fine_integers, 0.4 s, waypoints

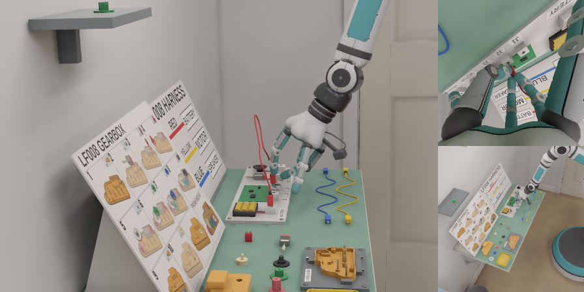R 675 -87 64, 53 -17 -83, 79 -25 56, 11, tips 0 -11 147, 112 -37 129, 8 12 148, -7 13 148, -113 -37 129. Camera 1033 1455 521, -14 -96 -24, -99 15 -4
67539,-8736,6393,21147,15517,4731,1064,0,-1099,14685,11249,-3678,12926,787,1195,14828,-729,1273,14826,-11323,-3686,12878

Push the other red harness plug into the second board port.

66930,-8573,5043,21227,15584,4657,0,0,-1157,14673,11188,-3629,12985,41,569,14245,-29,573,14327,-11321,-3628,12885
